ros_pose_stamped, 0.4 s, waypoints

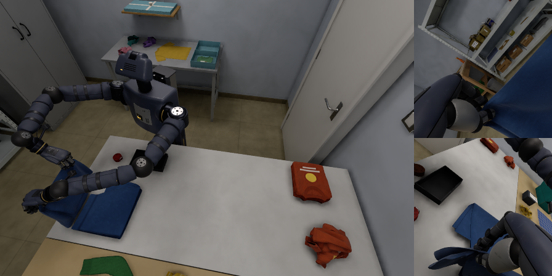R 535 -141 1047, 0 0 -100, -36 93 0, 2, tips 9 33 125, 21 47 125, 5 53 126, -13 47 121, -28 49 110. L 743 -59 1047, 38 -21 -90, -34 88 -34, 0, tips 23 -39 124, 22 -58 128, 4 -51 125, -12 -48 122, -28 -49 109. Base. Camera 633 721 1908, -55 -31 -78, -51 86 2
right_pose: {position: {x: 0.5350, y: -0.1415, z: 1.0474}, orientation: {x: 0.182, y: -0.983, z: 0.001, w: 0.002}}
right_gripper: {position: 0.0017}
right_thumb: {thumb_x: 0.0088, thumb_y: 0.0334, thumb_z: 0.1247}
right_index: {index_x: 0.0213, index_y: 0.0473, index_z: 0.1247}
right_middle: {middle_x: 0.0052, middle_y: 0.0529, middle_z: 0.1262}
right_ring: {ring_x: -0.0125, ring_y: 0.0466, ring_z: 0.1210}
right_little: {little_x: -0.0277, little_y: 0.0490, little_z: 0.1096}
left_pose: {position: {x: 0.7430, y: -0.0593, z: 1.0474}, orientation: {x: -0.202, y: 0.954, z: -0.143, w: 0.167}}
left_gripper: {position: 0.0001}
left_thumb: {thumb_x: 0.0231, thumb_y: -0.0393, thumb_z: 0.1242}
left_index: {index_x: 0.0216, index_y: -0.0578, index_z: 0.1276}
left_middle: {middle_x: 0.0035, middle_y: -0.0511, middle_z: 0.1255}
left_ring: {ring_x: -0.0123, ring_y: -0.0475, ring_z: 0.1221}
left_little: {little_x: -0.0278, little_y: -0.0495, little_z: 0.1095}
base: {forward: 0.0000, left: 0.0000, turn_left: 0.000}

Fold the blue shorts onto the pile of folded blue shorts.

right_pose: {position: {x: 0.5348, y: -0.1409, z: 1.0475}, orientation: {x: 0.182, y: -0.983, z: 0.002, w: 0.002}}
right_gripper: {position: 0.0000}
right_thumb: {thumb_x: 0.0191, thumb_y: 0.0715, thumb_z: 0.1067}
right_index: {index_x: 0.0187, index_y: 0.0299, index_z: 0.1157}
right_middle: {middle_x: 0.0050, middle_y: 0.0411, middle_z: 0.1200}
right_ring: {ring_x: -0.0117, ring_y: 0.0435, ring_z: 0.1195}
right_little: {little_x: -0.0273, little_y: 0.0493, little_z: 0.1096}
left_pose: {position: {x: 0.7429, y: -0.0589, z: 1.0476}, orientation: {x: -0.202, y: 0.954, z: -0.143, w: 0.168}}
left_gripper: {position: 0.0000}
left_thumb: {thumb_x: 0.0202, thumb_y: -0.0720, thumb_z: 0.1078}
left_index: {index_x: 0.0189, index_y: -0.0318, index_z: 0.1161}
left_middle: {middle_x: 0.0047, middle_y: -0.0413, middle_z: 0.1200}
left_ring: {ring_x: -0.0124, ring_y: -0.0477, ring_z: 0.1216}
left_little: {little_x: -0.0278, little_y: -0.0494, little_z: 0.1095}
base: {forward: 0.0000, left: 0.0000, turn_left: 0.001}
